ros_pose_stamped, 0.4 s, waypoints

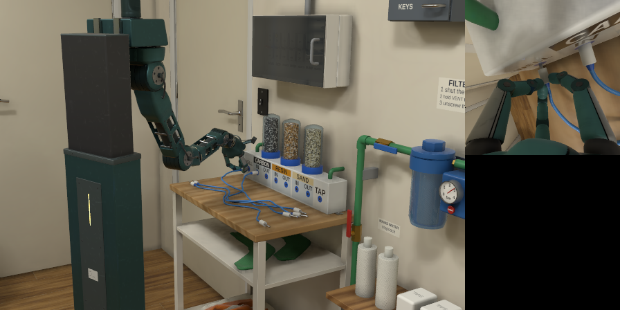R 670 78 53, 51 6 -86, -83 -21 -51, 5, tips 0 -6 146, 17 10 153, -5 3 148. Base. Camera -1214 -1374 662, 76 61 -23, 62 -78 0
pose: {position: {x: 0.6696, y: 0.0784, z: 0.0529}, orientation: {x: -0.755, y: 0.599, z: -0.189, w: 0.187}}
gripper: {position: 0.0045}
thumb: {thumb_x: 0.0000, thumb_y: -0.0065, thumb_z: 0.1460}
index: {index_x: 0.0172, index_y: 0.0099, index_z: 0.1534}
middle: {middle_x: -0.0046, middle_y: 0.0027, middle_z: 0.1476}
base: {forward: 0.0000, left: 0.0000, turn_left: 0.000}

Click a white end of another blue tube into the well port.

pose: {position: {x: 0.6760, y: 0.0761, z: 0.0557}, orientation: {x: -0.752, y: 0.596, z: -0.206, w: 0.192}}
gripper: {position: 0.0430}
thumb: {thumb_x: 0.0000, thumb_y: 0.0174, thumb_z: 0.1268}
index: {index_x: -0.0329, index_y: -0.0192, index_z: 0.1024}
middle: {middle_x: 0.0296, middle_y: -0.0174, middle_z: 0.1089}
base: {forward: 0.0010, left: 0.0000, turn_left: -0.003}
